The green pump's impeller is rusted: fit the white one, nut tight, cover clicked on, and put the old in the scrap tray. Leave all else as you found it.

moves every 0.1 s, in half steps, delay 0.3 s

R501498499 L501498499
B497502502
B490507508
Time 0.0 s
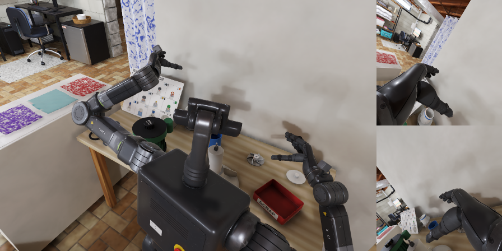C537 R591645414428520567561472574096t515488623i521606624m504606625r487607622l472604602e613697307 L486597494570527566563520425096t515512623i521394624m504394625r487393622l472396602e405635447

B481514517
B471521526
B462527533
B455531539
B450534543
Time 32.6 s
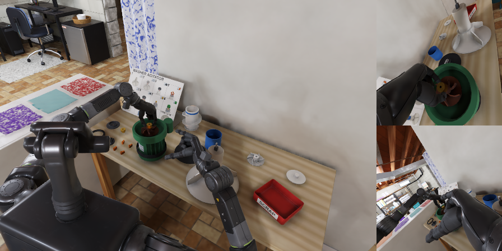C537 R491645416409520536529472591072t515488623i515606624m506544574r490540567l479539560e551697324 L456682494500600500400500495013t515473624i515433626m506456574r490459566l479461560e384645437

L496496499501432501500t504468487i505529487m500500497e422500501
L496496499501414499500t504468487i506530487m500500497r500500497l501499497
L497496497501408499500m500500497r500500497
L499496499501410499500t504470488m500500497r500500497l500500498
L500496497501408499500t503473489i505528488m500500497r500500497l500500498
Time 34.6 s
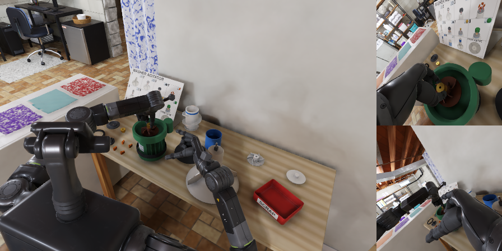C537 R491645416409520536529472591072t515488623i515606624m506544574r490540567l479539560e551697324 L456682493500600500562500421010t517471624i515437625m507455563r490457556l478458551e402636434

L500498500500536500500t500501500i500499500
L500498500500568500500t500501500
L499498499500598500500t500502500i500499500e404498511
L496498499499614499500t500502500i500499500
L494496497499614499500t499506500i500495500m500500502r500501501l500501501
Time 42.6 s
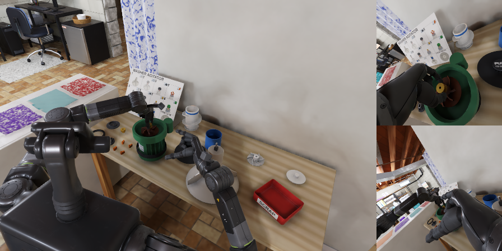C537 R491645416409520536529472591072t515488623i515606624m506544574r490540567l479539560e551697324 L456682493499600499480499402016t515475624i521434626m507455563r490457556l478458551e379639437

L497498500499590499500t500497500i495501499m500501509r500502508l501502507
L499498501499590499500t500495500i496504499
L501498499501592499500i498504500
L500498497501582499500t500496500i500503500
L500498497500564500500t500497500i500504500
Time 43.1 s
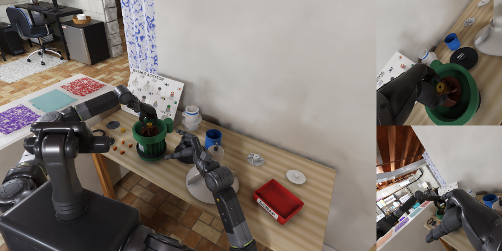C537 R491645416409520536529472591072t515488623i515606624m506544574r490540567l479539560e551697324 L456682494499600500412499452018t515477624i517431625m507456570r490458562l478460555e374644437

Lt500495499i501506499m500500499
L499496496500496500500t501483495i503518494m500500497r500500498l500500498
L496496499501460501500t503472489i505527488r500500497e441502500
L496496499500430500500t504469488i505529487m500500497r500500497l501500497
L496496496501414499500t505469488i504529487m500500497r500500497
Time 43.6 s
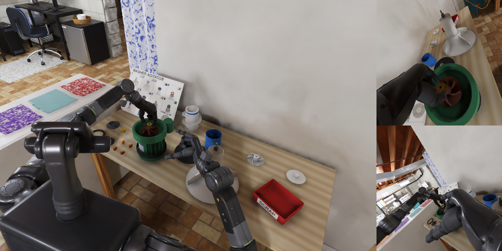C537 R491645416409520536529472591072t515488623i515606624m506544574r490540567l479539560e551697324 L456682494500600500401500511012t515473624i515435625m507457574r490459566l479461559e390645437

L499496496501410499500t507470488m500500497r500500497l501499498
L499496496501410499500m500500497r500500497l501499498e463470494
L500496497501408499500t510470488i502529487m500500497r500500497l500500498
L500496497500402500500t511471488m500500497l500500498
L500496497500398500500t511470488m500500497r500499497l500500498
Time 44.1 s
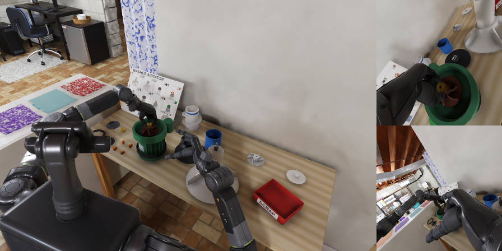C537 R491645416409520536529472591072t515488623i515606624m506544574r490540567l479539560e551697324 L456682494499600500411499454008t511470623i519437625m507457569r490459561l479460556e374644437

L501496499501394501500
L501496499501388501500t509472489i505527489m500499498l500499498
L503496497501384501500t507473490i504525490r499499499
L504496499503390500500t506474490i504523491m500499499l500499499
L504496499503414500500t505476491i504522492m500499499r500499499
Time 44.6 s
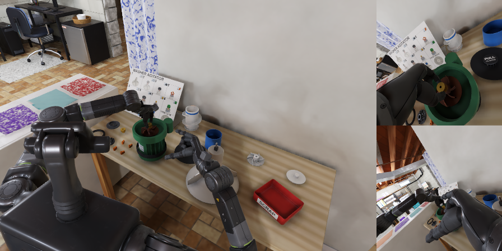C537 R491645416409520536529472591072t515488623i515606624m506544574r490540567l479539560e551697324 L456682494500600499480499402009t514471624i516437625m507457565r490459557l479460552e378637436

L503496500501446501500t504483495i503515495
L501496501501490501500t502495499i501505499
L501496501503528500500t501501500i500500499m500501501r500501500e473494504
L501498501501570499500t501501500i500499500
L500498500500600500500t501501500i500499500e402500509
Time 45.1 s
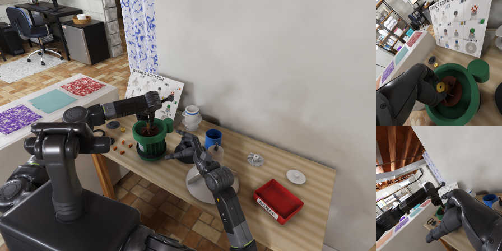C537 R491645416409520536529472591072t515488623i515606624m506544574r490540567l479539560e551697324 L456682493500600499558499418011t515471624i515436625m507455563r490458556l478459551e400636435

L497498497500614500500t501502500i500499500
L497496497499614499500t500505500i500496500m500500502r500500502l500501501
L497498500500608497500i500496500m500501506r500501504l500501504e431518498
L497496500500602497500t499502500i500497500m500501507l501503504
L497496500501596499500m499500506r500501506l501501505
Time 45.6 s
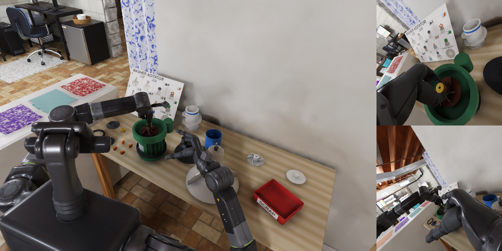C537 R492645416409520536529472591072t515488623i515606624m506544574r490540567l479539560e551697324 L456682493499600500498500400014t516474624i515434625m507456564r490459556l478459551e383636437

L499498499501592499500m499499504l500500503
L499498499500590497500t499496500i500503500m500499504r500500505l500500504
L499498499500590497500t500495500i500504500
L500498500500590500500t500495500i500505500m500500501
L499498499500582500500t500496500i500505500
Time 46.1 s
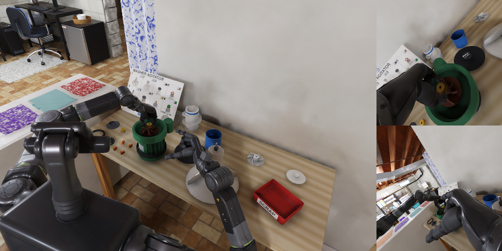C537 R491645416409520536529472591072t515488623i515606624m506544574r490540567l479539560e551697324 L456682493499600500420499439020t515478624i515429625m506457572r490460563l479461557e373642436

L500498497501564499500t500496500i500505500
Lt500491498i501509498m500500499r500500499l500500499
L499496499501492501500t501480493i503520493m500500497r500500497l501499498
L497496500501454501500t503469487i505529487m500500497l501500497e442500501
L497496497500428500500m500500497r500500497l501499497
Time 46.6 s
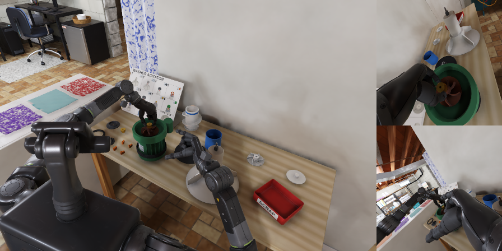C537 R491645416409520536529472591072t515488623i515606624m506544574r490540567l479539560e551697324 L456682494500600500400500508012t516472625i515434626m506457574r490460566l479461559e388645437

L497496497501414499500t504468487i505529487m500500497r500500497
L499496496501410499500m500500497r500500497l500500498
L499496499501410499500t508469488m500500497r500500497l500500498e467470496
L499496499499408499500t507472489i505526489m500500497r500500497l500500498
L499496499500404500500t507475491i504523491m500500497l500499498e514478500
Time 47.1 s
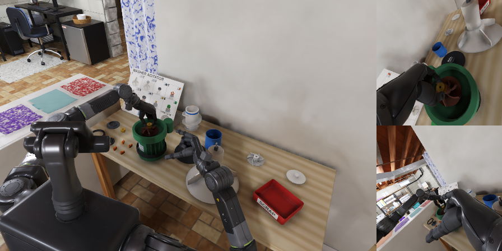C537 R491645416409520536529472591072t515488623i515606624m506544574r490540567l479539560e551697324 L456682494499600500405499468008t512470624i517437625m506456570r490460562l479460556e376645437

L499496499500400500500t506479493i503519493m500500497r500499498l500499498
L500496497500392500500t505481494i503517494
L501496499500386500500i503517495m500499498r499499499l500499499e585482501
L501496499500384500500i503517494r499499499l500499499
L501496499501392501500t504477492i503520493m500499499
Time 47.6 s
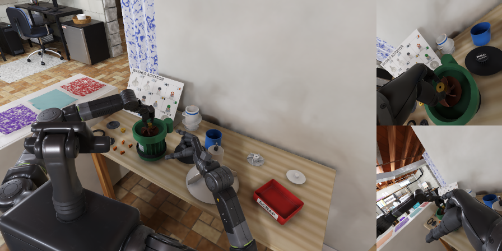C537 R491645416409520536529472591072t515488623i515606624m506544574r490540567l479539560e551697324 L456682494500600500462499407009t515470624i515436625m507456565r491460558l479459552e375639436

L501498499501416501500r500499499e595496488
L499496499500446500500r500499499
L499496499499474501500t506477492
hold
L499498499500498500500
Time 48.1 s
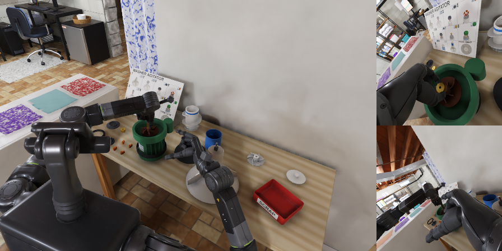C537 R491645416409520536529472591072t515488623i515606624m506544574r490540567l479539560e551697324 L456682494500600500552500415010t513471624i515437625m507455563r490458556l478458551e398636435

hold
L499496499499500499500
L499496499497504500500t504485496i502513496
L500498500497518500500t501497499i500503499
L500498500499542499500t500501500i500499500
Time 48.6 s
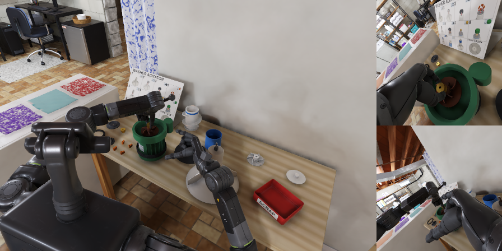C537 R491645415409520536529472591072t515488623i515606624m506544574r490540567l479539560e551697324 L456681493500600501562501421010t514471624i515436625m507455563r490458556l478458551e402636435

L499498499499576499500t500501500i500499500
L496498499499602499500t500501500i500499500e401500511
L496498499499612499500t499502500i500499500
L497498497499614499500t499504500i500496500m500500502r500501502l500501501
L497500497499608499500t500504500i500496500m500501507r500503503l501503503
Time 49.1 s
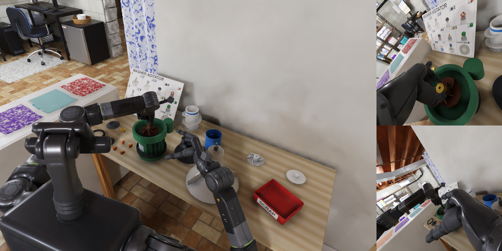C537 R492645416409520536529472591072t515488623i515606624m506544574r490540567l479539560e551697324 L457681494500600500526500404014t514474624i515434625m507455563r490458556l478458551e388636437

L499498499500600497500t501502500i500497500m500502507r500501506l500502505e456522498
L499498499500596497500m500501507r500501504l500501503
L499496499500592497500m500500505r500500503l500500502
L499498499500590500500t501495500i500504500m500499504r500500505l501500504
L500498500500590500500t500494500i500505500
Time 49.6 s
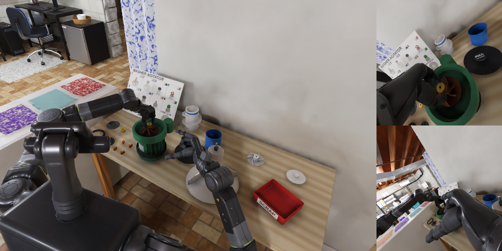C537 R491645416409520536529472591072t515488623i515606624m506544574r490540567l479539560e551697324 L456682494499600500443499418019t514478624i515430625m507456569r490460560l478461554e373640436

L501498499499590499500t500495500i500505500
L500498497499580499500
L500498497501562499500t501490497i502511497m500500499r500500499l500500499
L497498497501524499500t502479492i503521492m500500497r500500497l500500497
L497496497500488500500t503469487i505529487
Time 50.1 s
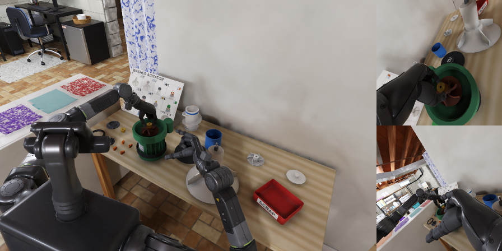C537 R491645416409520536529472591072t515488623i515606624m506544574r490540567l479539560e551697324 L456681494499600500401499485013t515472624i515433626m507456574r490460566l479461559e381646437

L497496497501452501500t503470488m500500497r500500497l501499497e439500504
L497496497501426501500i505529488m500500497r500500497
L497496497501412499500t504470488m500500497r500500497l501499498
L499496499501410499500m500500497r500500497l500500498
L499496499500412500500
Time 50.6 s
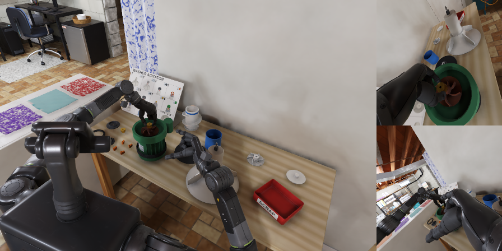C537 R491645416409520536529472591072t515488623i515606624m506544574r490540567l479539560e551697324 L456682494499600500400499496009t514470624i517437625m507456571r490460563l479460556e384645437

L500496497500408500500t506472489i503527488m500500497r500499497l500500498
L500496497500404500500t507474490i503525489m500500497l500499498
L500496497500398500500t507476491i502523490m500500497r500499498
L501496499500392500500t507474491i501524490m500499498r500499498l500499499
L501496499500386500500t508471488i502527488m500499498e588480501
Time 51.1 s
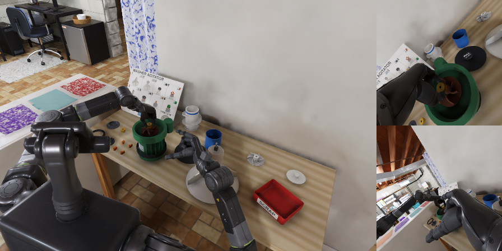C537 R491645416409520536529472591072t515488623i515606624m506544574r490540567l479539560e551697324 L456681494499600500434499425008t513470624i517437625m507456566r490460559l479460553e372641436

L501496499500384500500r499499499
L501496499501394501500t507471489i503525489r499498499
L501496499501420501500t505473490i504523491
L501496499500456500500t504483495i502514495r500499500
L500498500500496500500t502497499i498503499r500501500
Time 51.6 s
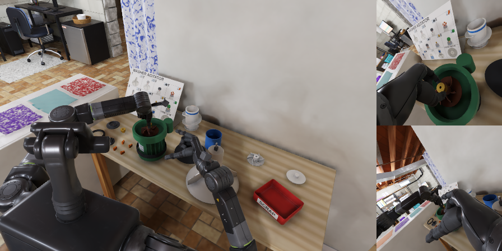C537 R491645416409520536529472591072t515488623i515606624m506544574r490540567l479539560e551697324 L456681494501600499525499403010t515471624i515437625m507455563r490458556l478458551e389636436

L499498499499536501500t501501500i500499500e466492505
L499498499497576500500t502502500r500501500
L499498499497604500500t501502500i500499500
L496498499499616499500t500502500i500499500e398512505
L497498497499612499500t499505500i500495500m500501503r500501502l500501502
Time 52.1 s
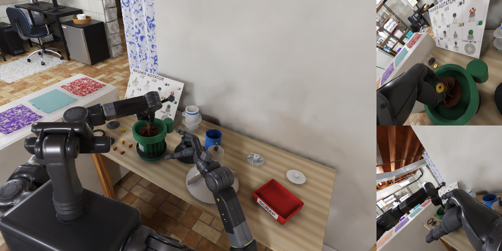C537 R491645416409520536529472591072t515488623i515606624m506544574r490540567l479539560e551697324 L456681494500600500549501413012t514472624i515435625m507455562r490458556l478458551e397636436

L497498497500606497500m500502507r500501504l501503503
L499498499500598497500t500502500i500497500m499501508l501502505
L497498500501594499500m499500506r500501506
L500498500500592497500m500500505l500500502e501522501
L499498499499590499500t500495500i500504500m500500504r500500505l500500504
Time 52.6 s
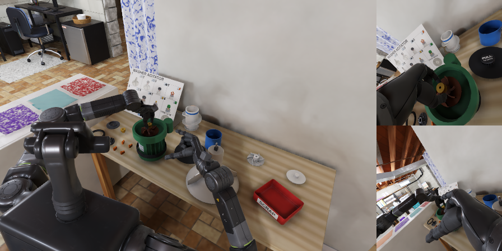C537 R491645416409520536529472591072t515488623i515606624m506544574r490540567l479539560e551697324 L456681493499600500456499410019t515478624i515430625m507456566r490459558l478460553e375639436

L499496499499590499500
L499498499500590500500t500496500i500504500
L500498497501578499500t500496500i500504500
L500498497501558499500i500499500
L499498499500522500500i500503499
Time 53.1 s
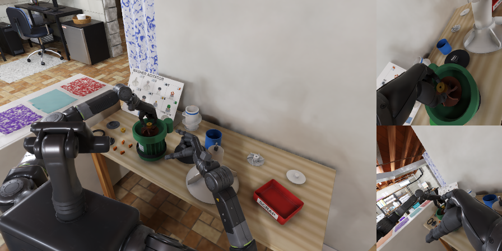C537 R491645416409520536529472591072t515488623i515606624m506544574r490540567l479539560e551697324 L456681494499600500404499471015t515474624i515432625m506457574r490460566l478461559e377645437

L499496499501486501500t501486496i502515496m500500498r500500498l500500498
L497496497501448501500t502475491i504526491m500500497r500500497l501500497e432504502
L497498497500424500500t504470488i505529488m500500497r500500497
L497496497501412499500m500500497r500500497l501499497
L499496499501408499500t504470487i505529487m500500497r500500497
